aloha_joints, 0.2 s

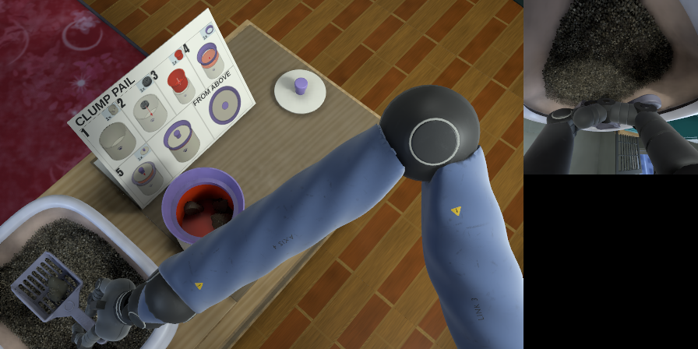R joints 126 17 -124 115 -31 -10 52, 776 147 148, 46 45 -77, -70 71 0, 0, tips 0 -3 165, 15 -26 117, -15 32 178. Torso joints 532. Base. Camera 444 -28 1173, 30 -26 -92, -65 -76 0
[2.199, 0.297, -2.171, 2.010, -0.538, -0.170, 0.914, 0.00, 0.000, -0.003, 0.165, 0.015, -0.026, 0.117, -0.015, 0.032, 0.178, 0.532, 0.000, 0.000, 0.000]

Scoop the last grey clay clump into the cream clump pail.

[2.199, 0.294, -2.170, 2.007, -0.539, -0.170, 0.914, 0.00, 0.000, 0.003, 0.162, 0.015, -0.026, 0.116, -0.015, 0.015, 0.173, 0.532, 0.000, 0.000, -0.001]
